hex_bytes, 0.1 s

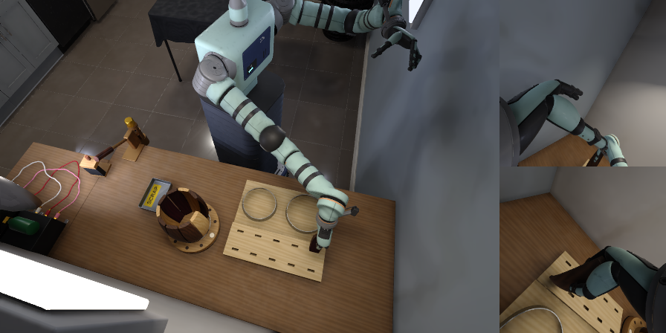R 199 928 214, 6 98 19, -26 20 -94, 11, tips 13 22 104, 18 45 106, 4 47 105. L 363 512 597, -59 22 -78, -77 15 62, 81, tips 13 10 103, 18 -89 104, 3 -89 105. Base. Camera 1115, -5 88 48, 100 5 0

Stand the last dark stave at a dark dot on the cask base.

800800800800800800FFF8068207FA8007E97FA8007F37FF800800800800800800000800800800800800800800800800800800800
